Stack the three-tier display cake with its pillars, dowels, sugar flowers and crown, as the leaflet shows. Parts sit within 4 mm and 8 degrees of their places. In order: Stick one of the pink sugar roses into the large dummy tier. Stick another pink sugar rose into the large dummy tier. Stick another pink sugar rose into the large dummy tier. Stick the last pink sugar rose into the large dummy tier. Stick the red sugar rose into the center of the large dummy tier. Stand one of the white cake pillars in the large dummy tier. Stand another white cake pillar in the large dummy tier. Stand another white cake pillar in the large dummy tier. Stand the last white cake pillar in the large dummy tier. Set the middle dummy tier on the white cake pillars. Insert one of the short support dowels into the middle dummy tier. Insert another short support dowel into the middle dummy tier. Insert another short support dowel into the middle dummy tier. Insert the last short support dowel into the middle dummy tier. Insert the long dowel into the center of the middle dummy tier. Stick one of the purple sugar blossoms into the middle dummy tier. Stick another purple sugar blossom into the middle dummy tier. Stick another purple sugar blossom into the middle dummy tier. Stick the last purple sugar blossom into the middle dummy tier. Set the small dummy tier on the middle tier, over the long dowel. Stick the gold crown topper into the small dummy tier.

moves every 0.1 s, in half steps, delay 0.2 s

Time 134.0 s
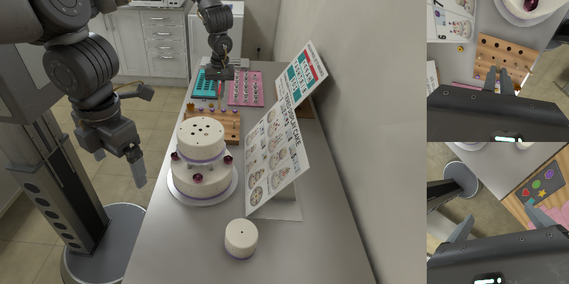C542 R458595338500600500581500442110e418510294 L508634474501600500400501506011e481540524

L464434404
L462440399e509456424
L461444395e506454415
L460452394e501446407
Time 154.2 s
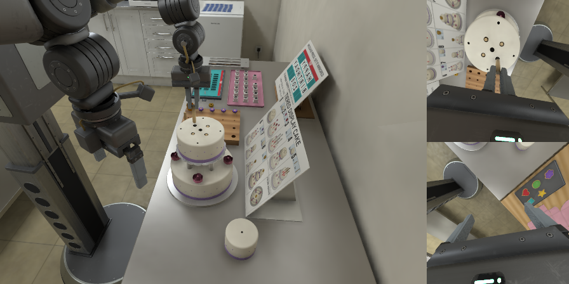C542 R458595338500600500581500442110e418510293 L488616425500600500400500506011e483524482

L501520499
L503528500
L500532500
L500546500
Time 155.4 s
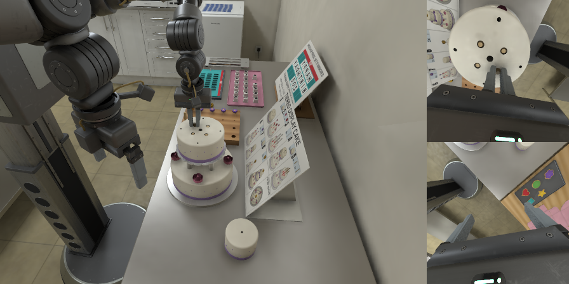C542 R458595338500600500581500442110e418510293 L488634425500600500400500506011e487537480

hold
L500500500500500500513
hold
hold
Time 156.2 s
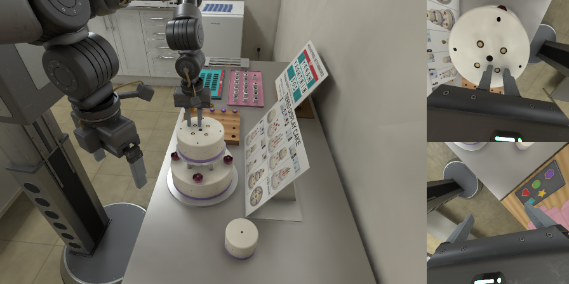C542 R458595338500600500581500442110e418510293 L488634425500600500400500506024e487537480

L497456517
L491462534
L486486565
L481508589
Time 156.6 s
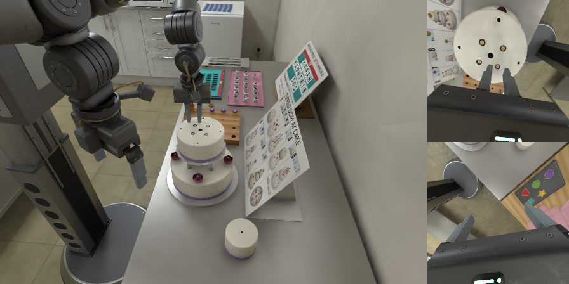C542 R458596338500600500581500442110e418510294 L488628427500600500400500506024e486531483

L478528606
L477540610
L477546607e497528593
L477550605e492530592
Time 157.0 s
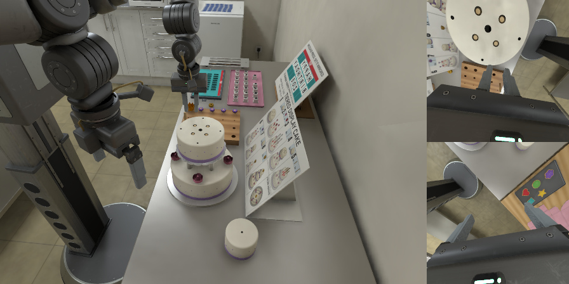C542 R458595338500600500581500442110e418510293 L484630443500600500400500506024e486534500

L477554602e488536590
L477558602e484544592
L477560602e478548592
L478562600e474548590
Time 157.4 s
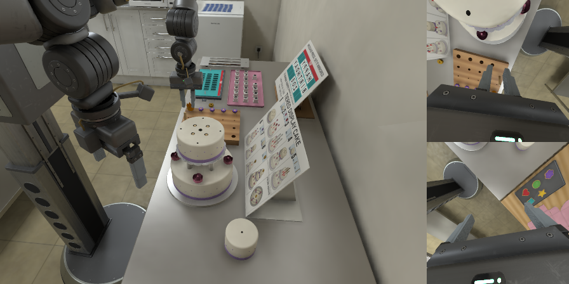C542 R457596338500600500581500442110e418510293 L480639462500600500400500506024e484541517

L477566599e468552590
L480568593e458568597
L480572588e454574593
L483572579e454566576
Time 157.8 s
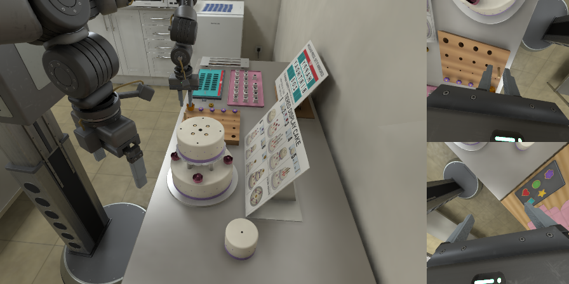C542 R458595338500600500581500442110e418510293 L475651481500600500400500506024e478551534

L487564558
L493554535
L497532514
hold
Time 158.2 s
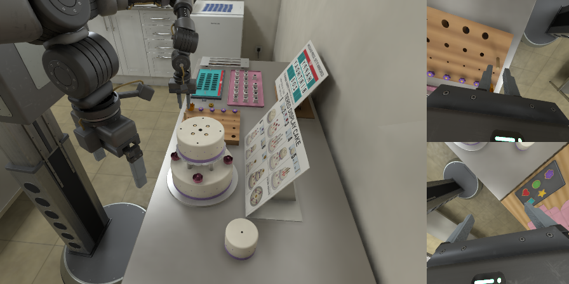C542 R458595338500600500581500442110e418510293 L472664494500600500400500506024e471561545

hold
hold
hold
L500516500
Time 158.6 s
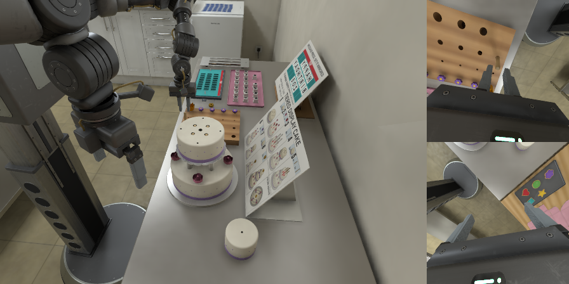C542 R458595338500600500581500442110e418510293 L472667495500600500400500506024e470562545

L500532500
L500544500
L501540501e491540503
L500526500e491532506
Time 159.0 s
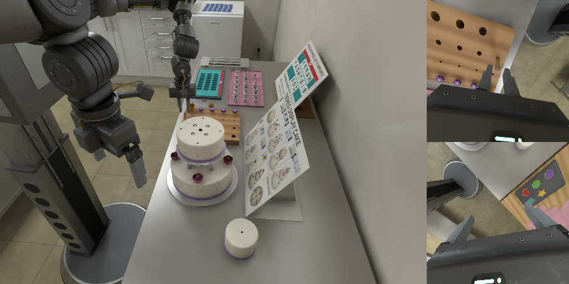C542 R458595338500600500581500442110e418510293 L472672495500600500400500506024e470566545

L499512501
hold
hold
hold
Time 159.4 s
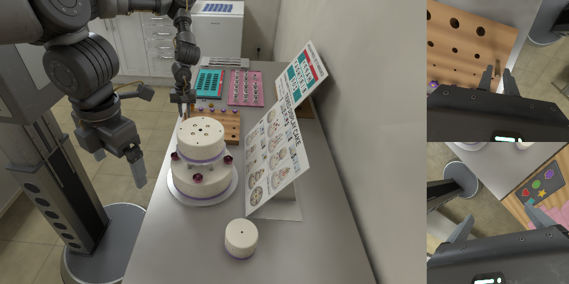C542 R458595338500600500581500442110e418510294 L472675495500600500400500506024e469570545

hold
L500500500500500500497
hold
L500500500500500500497
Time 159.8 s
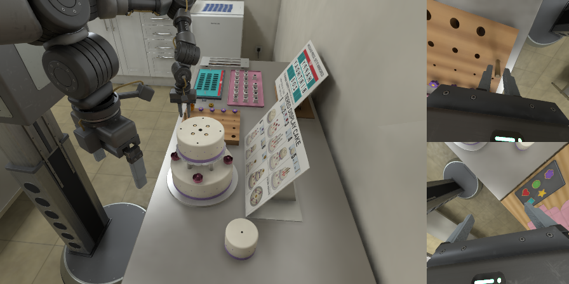C542 R458595338500600500581500442110e418510294 L472675495500600500400500506023e469570545

L500500500500500500497
hold
L500500500500500500497
hold
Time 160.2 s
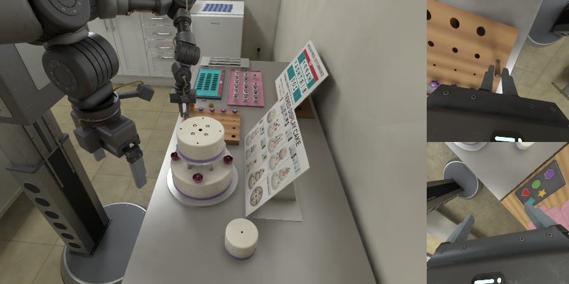C542 R458595338500600500581500442110e418510294 L472675495500600500400500506018e469570545

L499500501500500500497
hold
L499500499500500500497
hold
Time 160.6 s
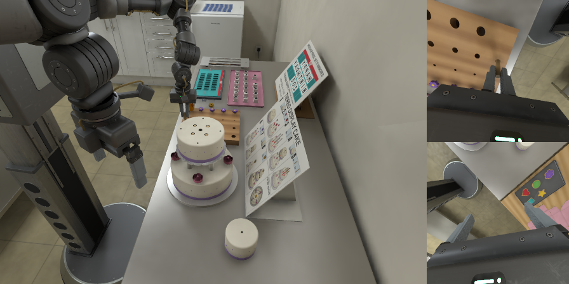C542 R458595338500600500581500442110e418510294 L472675495500600500400500506012e469570545

hold
L500496500
L500478500
L500454500
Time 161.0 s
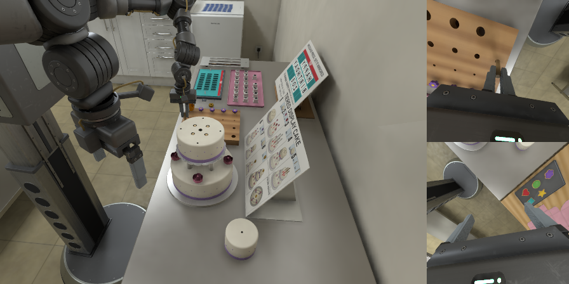C542 R458595338500600500581500442110e418510294 L472675495500600500400500506011e469570545

L501424499
L500404494
L504388482e509426497
Re500498500 L507382468e517418480
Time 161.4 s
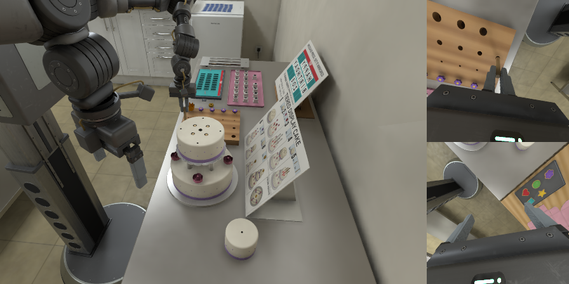C542 R458595338500600500581500442110e418510294 L472661495500600500400500506011e469562547

L514382449e526416463
L517390435e531420446
L520398421e536420428
L522406411e534406413
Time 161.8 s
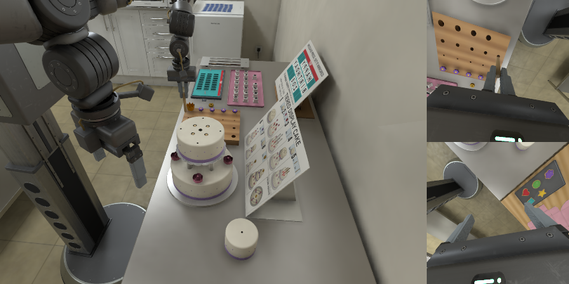C542 R458595338500600500581500442110e418510294 L475639485500600500400501506011e473548542

L525416403e530408403
L526422398
L527430391
L529436390
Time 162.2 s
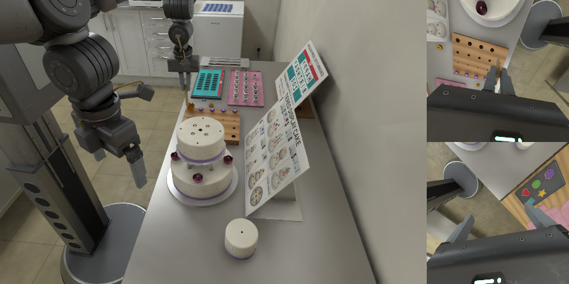C542 R458595338500600500581500442110e418510294 L479625470500600500400500506011e479531525

L530446386
L532450384
L530458380e505466388
L530466380e494456383
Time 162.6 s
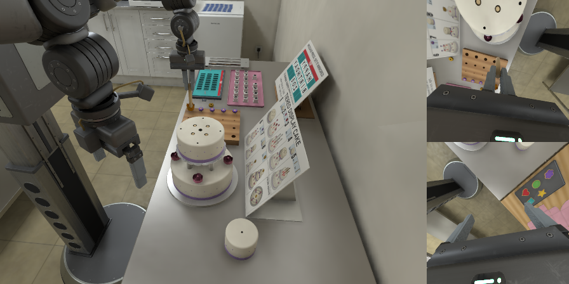C542 R458595338500600500581500442110e418510294 L485614448500600500400500506011e482524505

L530478380e489464378
L530490388e489486387
L522508414
L514522446
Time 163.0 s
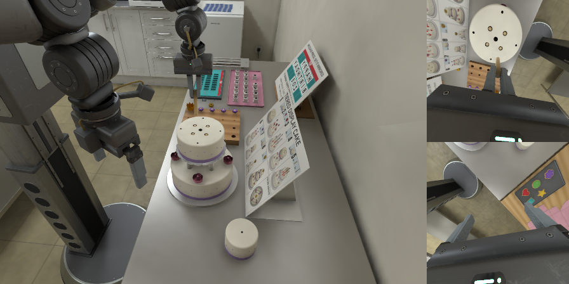C542 R457595338500600500581500442110e418510294 L491609426500600500400500506011e481518483

L507522479
hold
hold
hold
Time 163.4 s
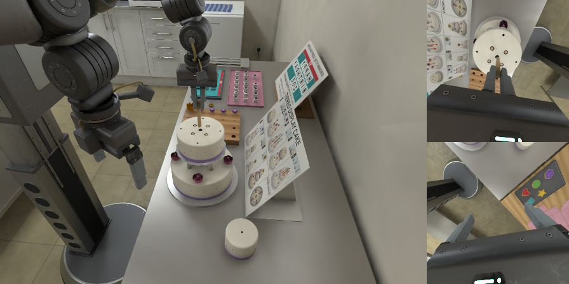C542 R458596338500600500581500442110e418510294 L493613419500600500400500506011e481521476

hold
hold
L501510499
L501518499
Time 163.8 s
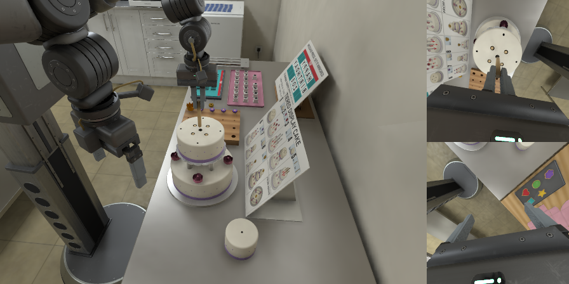C542 R458595338500600500581500442110e418510294 L493613419500600500400500506011e481521476

L501524499
L500524500
L500534500
L500546500
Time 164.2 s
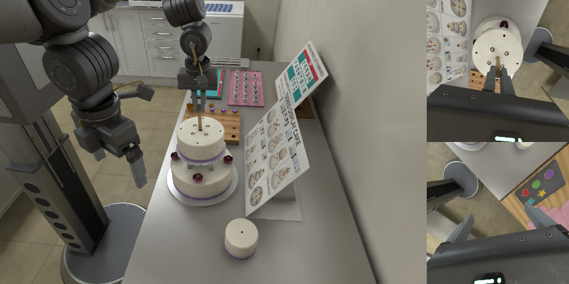C542 R458595338500600500581500442110e418510294 L493617419500600500400500506011e482524475

L500560500
L500564500
L499560501
L500550500e506530492
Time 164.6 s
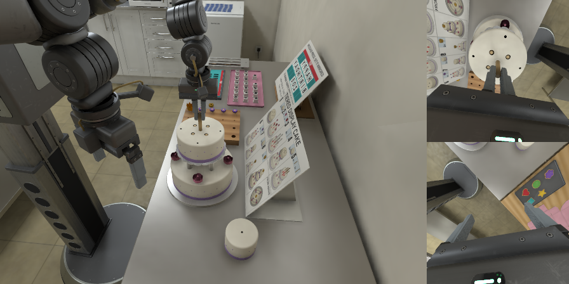C542 R458595338500600500581500442110e418510294 L493626419500600500400500506011e484531474

L500530500
hold
hold
hold
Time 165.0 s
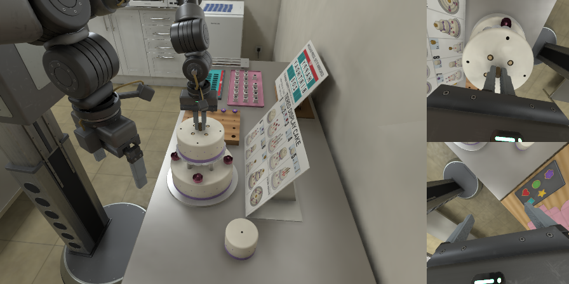C542 R458595338500600500581500442110e418510294 L493633419500600500400500506011e485535473

hold
L501500501500500500523
hold
hold
hold
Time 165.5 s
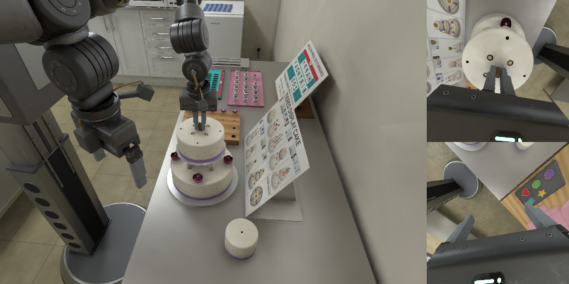C542 R458595338500600500581500442110e418510294 L493633419500600500400500506023e485535473

L500488500
L500468500
L499450501
L499444507
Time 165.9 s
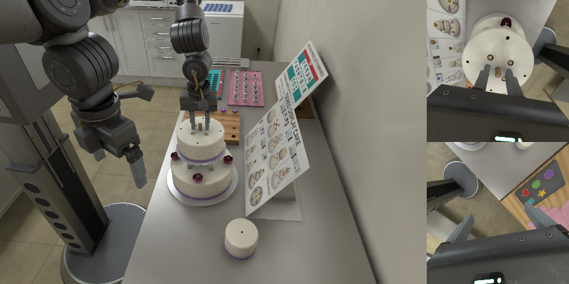C542 R458595338500600500581500442110e418510294 L493631419500600500400500506034e485533473

L501456524
L505480554
L509508583e508498574
L515528606e509508592
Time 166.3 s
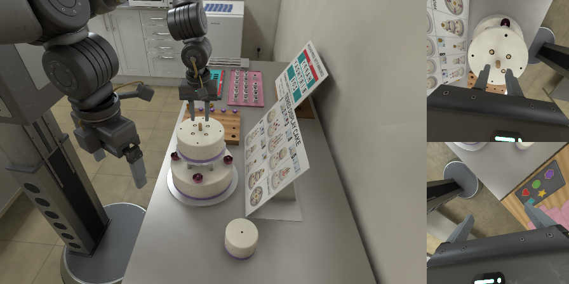C542 R457595338500600500581500442110e418510294 L493623422500600500400500506034e484528479

L514542616e508518602
L512548617e504524603
L511552616
L514554613
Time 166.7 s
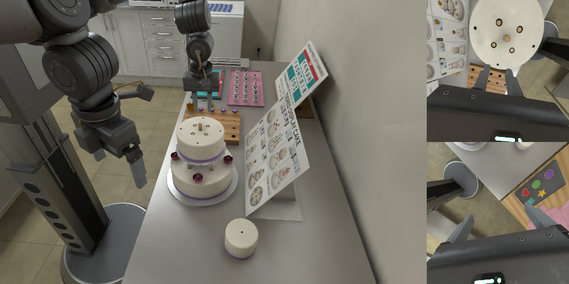C542 R458595338500600500581500442110e418510294 L495628441500600500400500506034e485531497

L512556612
L514558613
L512560612
L514560610e478550589
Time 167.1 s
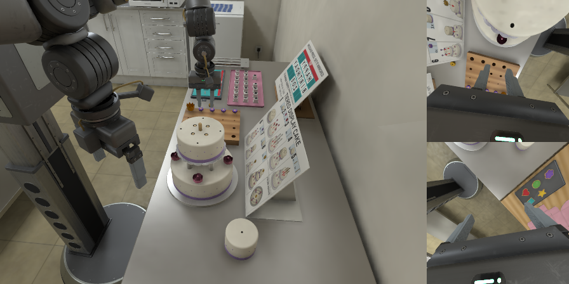C542 R458595338500600500581500442110e418510294 L498638462500600500400500506034e484538515

L512562609e473564592
L512562609e467568592
L511566610
L512566609
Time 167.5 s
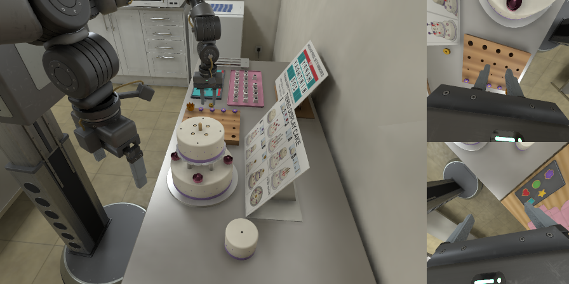C542 R458595338500600500581500442110e418510294 L500650482500600500400500506034e479549532

L512570606e461554563
L512568603
L511572602
L511574596
